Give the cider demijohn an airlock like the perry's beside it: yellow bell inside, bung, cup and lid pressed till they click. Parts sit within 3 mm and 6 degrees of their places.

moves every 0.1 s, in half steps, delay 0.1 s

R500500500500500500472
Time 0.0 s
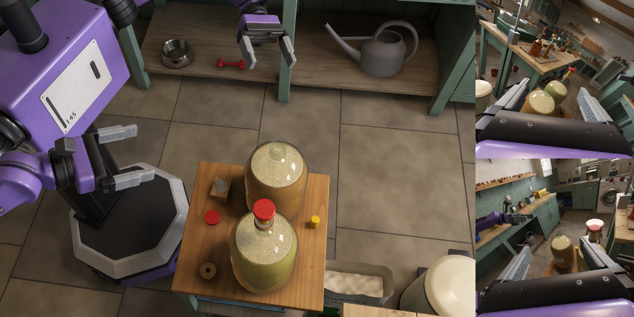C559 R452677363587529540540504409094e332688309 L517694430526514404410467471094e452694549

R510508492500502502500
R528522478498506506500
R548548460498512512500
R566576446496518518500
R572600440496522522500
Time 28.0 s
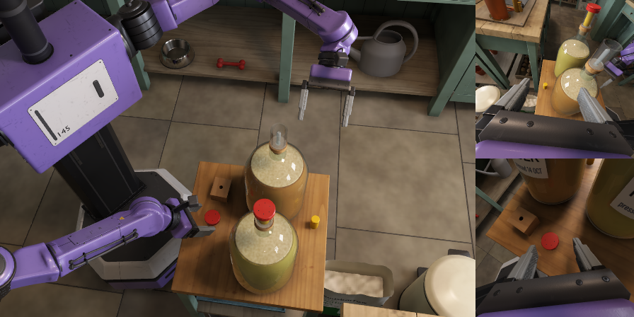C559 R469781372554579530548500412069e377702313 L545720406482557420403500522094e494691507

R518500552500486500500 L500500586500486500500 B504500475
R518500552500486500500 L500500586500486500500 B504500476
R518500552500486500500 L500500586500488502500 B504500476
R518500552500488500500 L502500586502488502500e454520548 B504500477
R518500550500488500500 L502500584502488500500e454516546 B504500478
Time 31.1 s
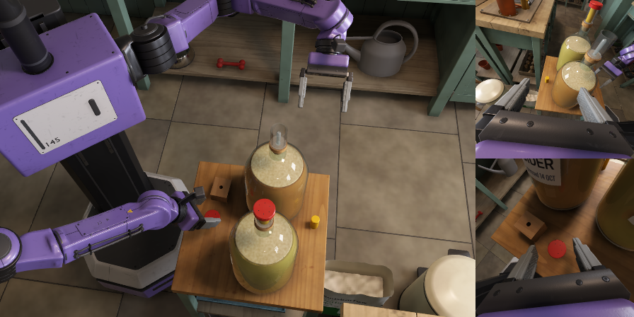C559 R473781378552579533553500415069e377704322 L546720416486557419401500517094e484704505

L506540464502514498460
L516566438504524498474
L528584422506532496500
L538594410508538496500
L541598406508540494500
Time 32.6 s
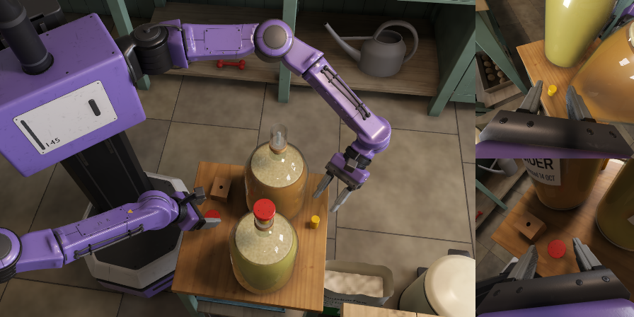C559 R473781378552579533553500415069e377704322 L547769373446568450432500573047e517696446

L494512494
hold
hold
hold
R506524502 L492524494
R512546506 L484544488502500498500
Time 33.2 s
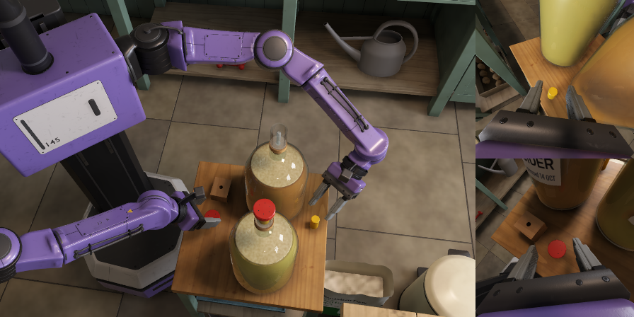C559 R473781378552579533553500415069e377705322 L546772371445568451434500575047e517697444

R516558508 L482554484
R514552506 L484548486
R510534506500500498500 L490532490500500500500
hold
hold
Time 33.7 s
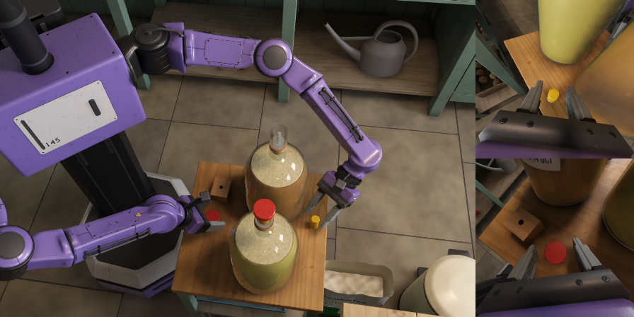C559 R475790379552579533553500415069e380711326 L543781369445568452434500575047e517700440

L498502500
hold
hold
R500500500500500500460 L500500500500500500472
R498500500500500500460
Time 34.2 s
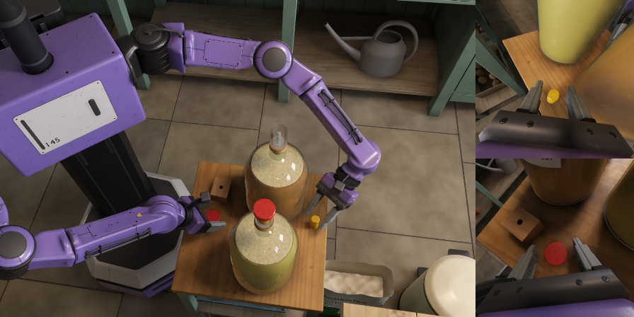C559 R475791379552579533553500415068e380711326 L543781369445568452434500575047e517700440

R498500500500500500460
R500500500500500500490
R500500498500500500490 L500494500
R500500500500500500490 L502472500500496500496
R500494500 L506444500500492500500
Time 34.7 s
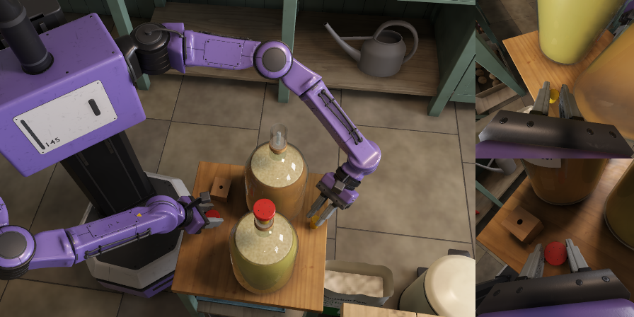C559 R475791379552579533553500415043e380711326 L543780369445568452434500575022e517700441

R500474498500504500500 L514406502500486500500e500456564
R502446496500508500500 L518376506500480500500
R506412486500518500500 L516356510500476500500
R510384476500526500500 L506350514500472500500
R514368464500532500500 L494348518500472500500
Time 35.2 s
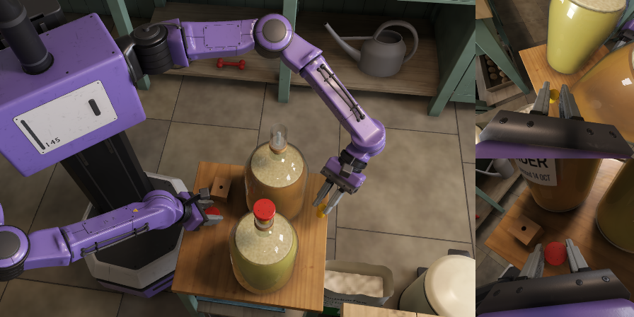C559 R476779377555579529547500411043e378704323 L546757370453569445424500565022e516691456

R518362458500534500500 L484350520498472502500
R520362454500534500500 L478350522498472502500
R520362452500534500500 L472352522500472502500
R520362450500534500500 L466354524500472500500
R520362450500534500500 L460354526500472500500
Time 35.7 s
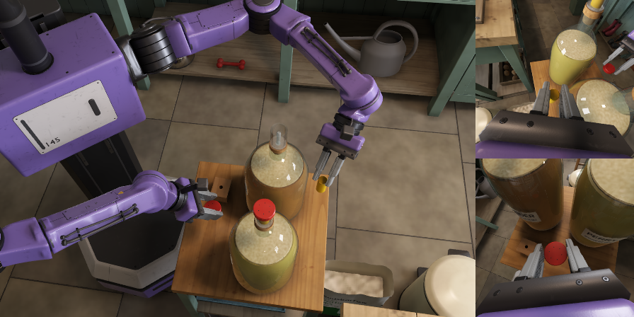C559 R480752368560579515525500403043e375689320 L542728374464568436413500549022e511692476

R520362450500534500500 L454356528500472500500
R520368452500534500500 L452364530500472500500
R516394460500528500500 L458392526500478500500
R512422472500520500500 L468424520500484502500
R508446480500514500500 L476450514500490502500
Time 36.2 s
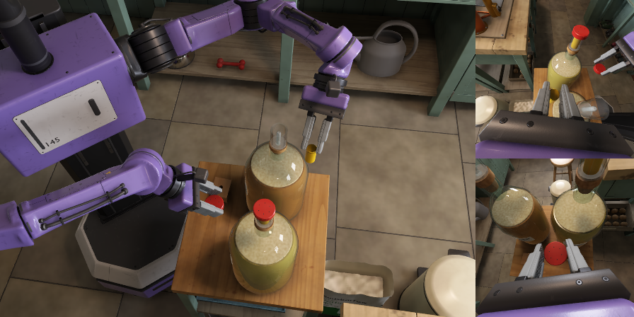C559 R483729360562579503504500400043e374676322 L534704380476568431406501533022e506698483

R508458484500510500500 L480462512500492502500e494498510
R506462486500510500500 L480466510500492500500e492492514
R506462486500510498500 L482466512500492500500e492480516
R504462486500510500500e498486504 L480464512500492500500e488468520
R506462484500510500500e498482506 L478466514500492500500e482456528
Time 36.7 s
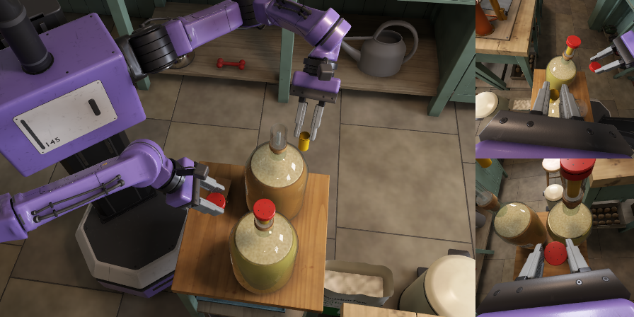C559 R485721356562579498497500400043e374672323 L530696382480568430404500528022e505696486

R508456480500512500500e500486506 L472468514500492500500e474448534
R508450478500512500500e500474510 L468468516500492500500e470444538
R508448476500514500500 L464468518500492500500e464444538
R508448476500514500500 L464468518500492500500e462444536
R512436466500518500500 L460478522502490500500e456452540
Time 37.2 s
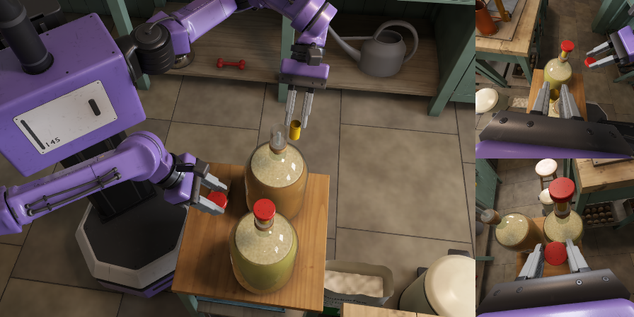C559 R486712352561579493489500401043e374668325 L525690386484568429402500522022e499686494

R518422454500522500500 L454492524502490500500e450464544
R522418446500522500500 L460502522500492500500
R522430448498520498500 L472504516
R516452460498516498500
R510474474
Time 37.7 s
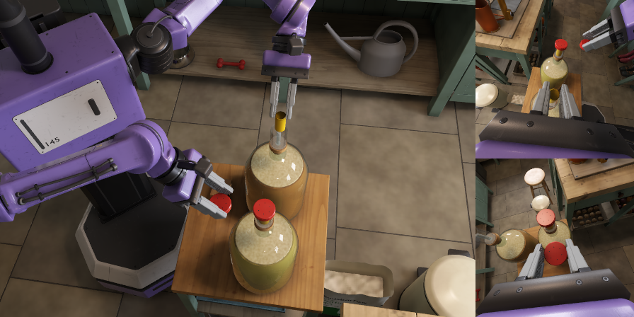C559 R490698343560579485475500403043e376662329 L518689389488568428401500517022e491682500

R504490486500504500500
hold
R500498498
hold
hold
L500502500
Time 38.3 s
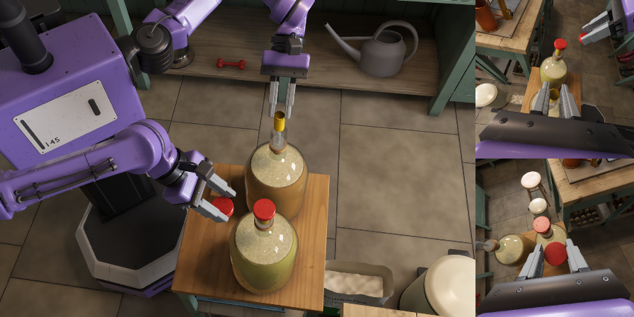C559 R490697341560579484474500404043e377661329 L518690389487568428401500517022e491682500

L500510500
L500524500
L500542500
L500558500
L500558500
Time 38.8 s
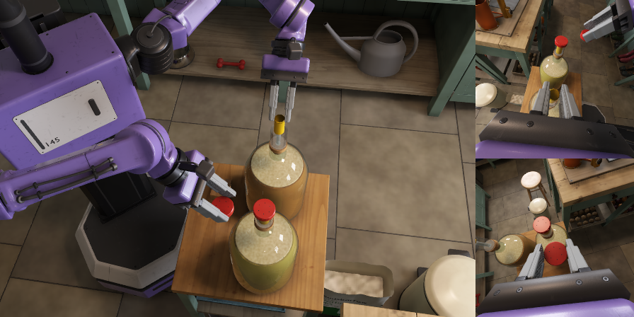C559 R490697341560579484474500403043e377661329 L518695389487568428401500517022e490682501

L500546500
L498528500
hold
hold
hold
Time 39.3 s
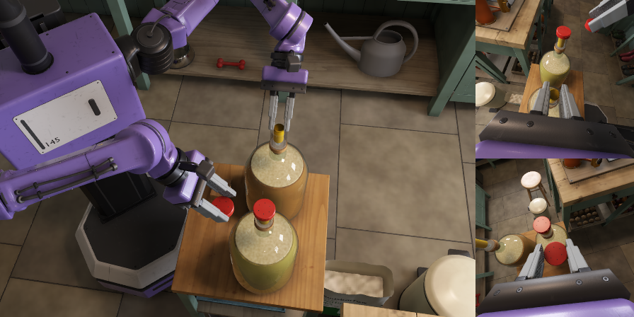C559 R490697341560579484474500404043e377661329 L518701389487568428401500517022e489682502

hold
L500500500500500500540
L500500500500500500540
L500500500500500500540
L500500500500500500514
hold
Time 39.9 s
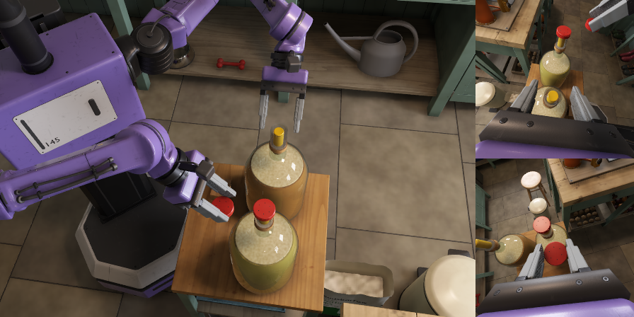C559 R490697341560579484474500404043e377661329 L518701389487568428401500517069e489682502

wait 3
B499500504
B498500516
B495500534
R500500506 L500498506500498500500 B493500550
B491500561
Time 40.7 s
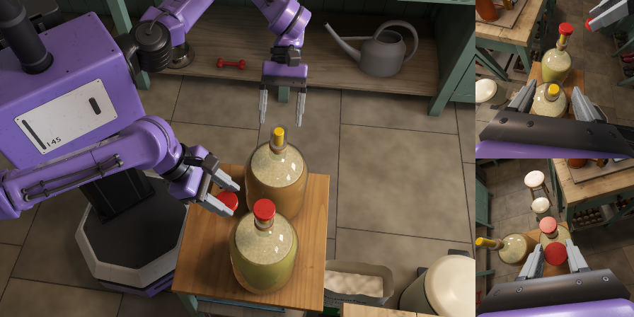C559 R495697349561579488480500402043e384661331 L520701398492568428401500511069e481682513

R500498508 L500498508 B490499568
B490499569
B491499563
B493500553
B494500539
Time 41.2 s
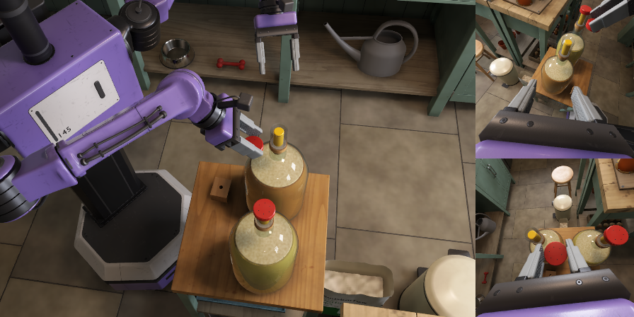C559 R508697383562579502504500400043e404661338 L520701437510568428401500486069e455682537

B496500523
R500500494 L500500494
hold
hold
hold
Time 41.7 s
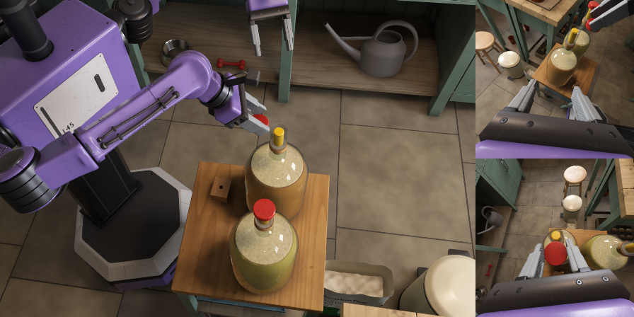C559 R509697391562579506510500400043e407661339 L518701446514568428402500480069e451682541

hold
hold
R526504502
R550510504
R564514506
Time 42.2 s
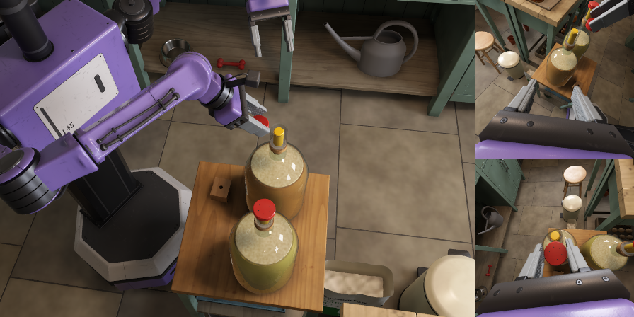C559 R511697391562579506509500400043e409662342 L518701445514568428402500480069e451682541

R560514508
R542514506
R524518502
R510520500
R504520498
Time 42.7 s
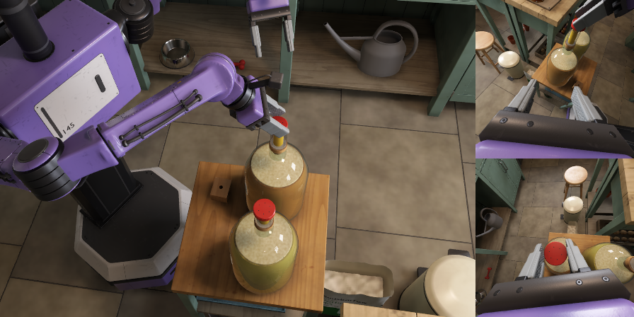C559 R520700392561579506510500400043e414666347 L519701446514568428402500480069e451682541

R502516500
hold
hold
hold
hold
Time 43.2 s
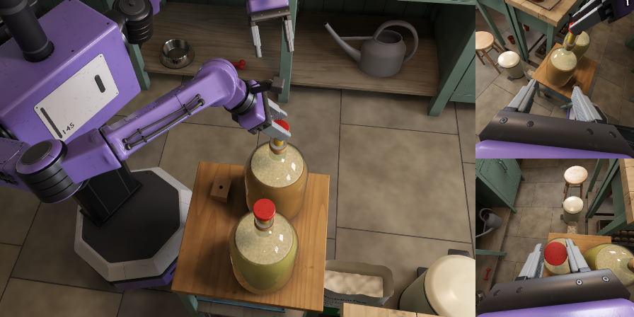C559 R521703392562579506509500400043e414667347 L518701445514568428402500480069e451682541

R502512500
R504524500
R506534500
R506540502
R508540502
R508540502
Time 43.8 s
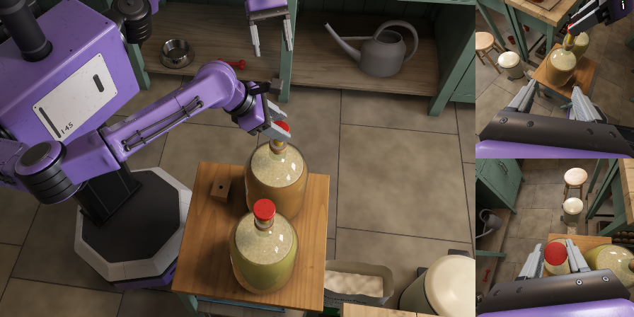C559 R521704392563577506509500400044e415668347 L518701446514568428402500480069e451682541

hold
hold
R502516502
R500498500
R498494500
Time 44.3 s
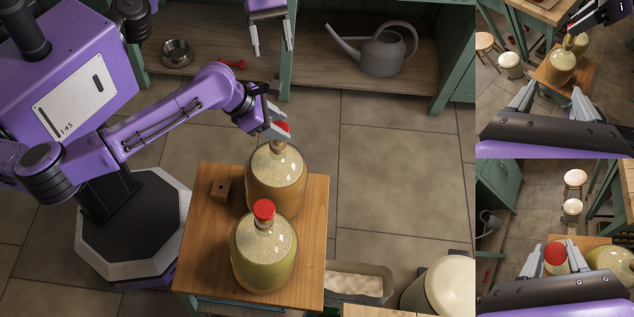C559 R521704392563577506509500400043e414668347 L518701446514568428402500480069e451682541

hold
hold
hold
R498492502
hold
R498498500
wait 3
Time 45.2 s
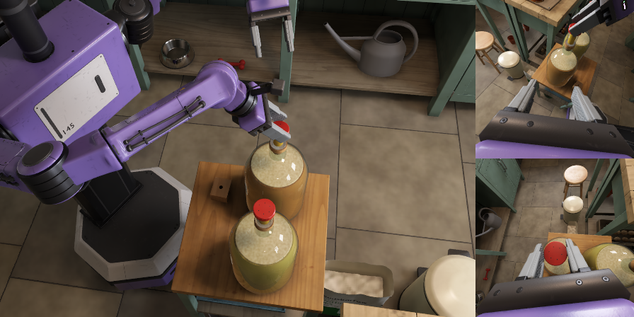C559 R521704392562579506509500400043e414667347 L519701445514568428402500480069e451682541

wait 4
R498500500500500500532
hold
hold
hold
R500500500
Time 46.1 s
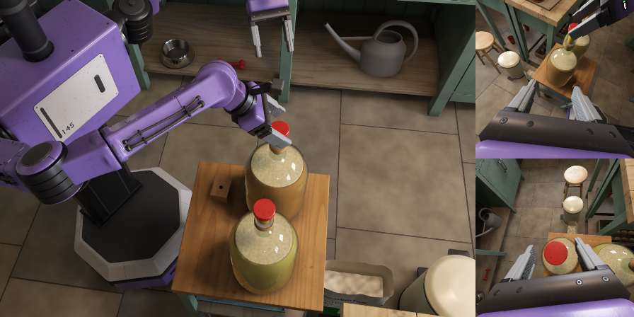C559 R521704392562579506509500400075e414667347 L518701446514568428402500480069e451682541

R492486500
R478464498
R454442496
R428430492
R408432491
R396442489
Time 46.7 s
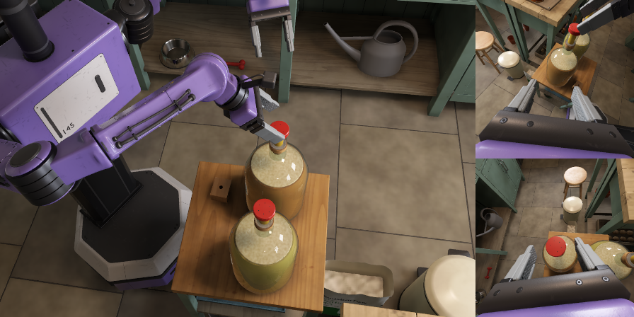C559 R514695391562578506509500400075e408661341 L519701446514568428402500480069e451682541

R396456489
R400468491
R422480492
R452490496
hold
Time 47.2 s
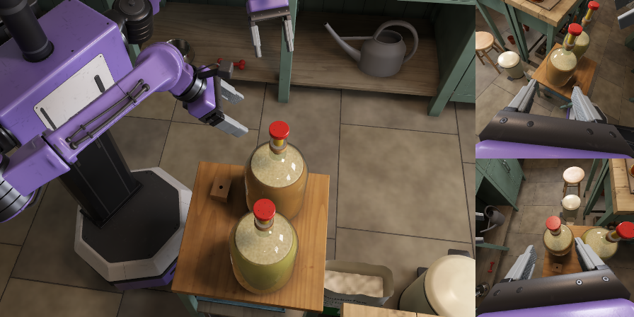C559 R495688390562578506509500400075e397655332 L518701445514568428402500481069e451682541

hold
hold
hold
hold
hold
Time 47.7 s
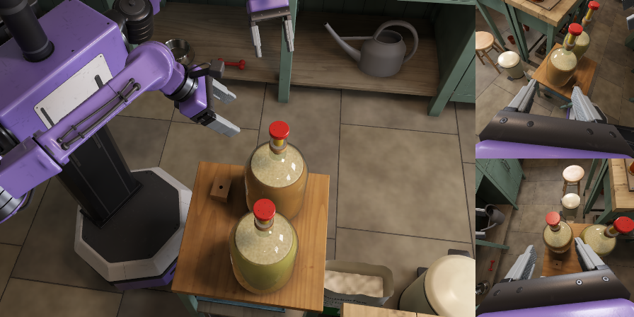C559 R494688390562579506509500400075e397655332 L519701446514568428402500480069e451682541

hold
hold
hold
hold
hold
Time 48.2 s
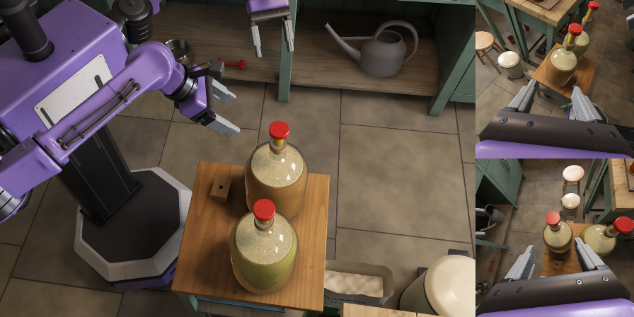C559 R494688390562579506509500400075e397655332 L519701446514568428402500480069e451682541

hold
hold
hold
hold
hold
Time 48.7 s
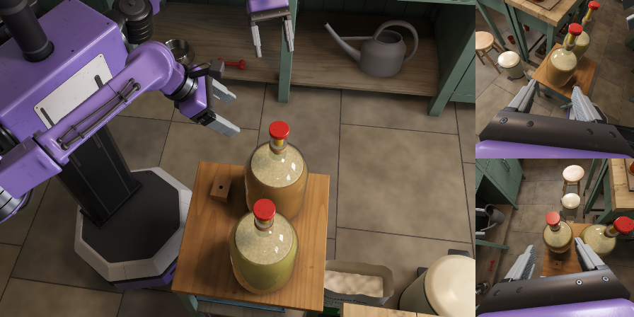C559 R494688390562579506509500400075e397655332 L518701446514568428402500480069e451682541

done
